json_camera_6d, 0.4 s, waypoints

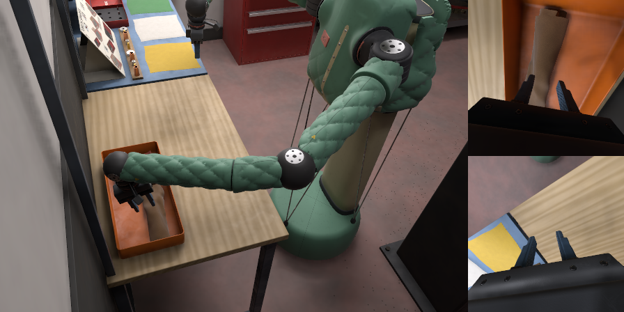R -156 -441 1736, -5 69 72, 5 72 -69, 40. L -293 160 1335, 19 63 76, -94 35 -5, 44. Base. Camera 2011, 5 -69 -72
{"right": {"position": [-0.156, -0.441, 1.736], "rotation": [0.998, 0.002, 0.069, 0.046, 0.721, -0.691], "gripper": 0.040}, "left": {"position": [-0.293, 0.160, 1.335], "rotation": [0.297, 0.698, -0.652, -0.936, 0.348, -0.054], "gripper": 0.044}, "base": [0.000, 0.000, 0.000]}

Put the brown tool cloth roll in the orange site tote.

{"right": {"position": [-0.156, -0.441, 1.736], "rotation": [0.998, 0.002, 0.068, 0.046, 0.721, -0.692], "gripper": 0.040}, "left": {"position": [-0.262, 0.115, 1.294], "rotation": [0.300, 0.698, -0.650, -0.954, 0.209, -0.215], "gripper": 0.044}, "base": [0.000, 0.000, 0.000]}
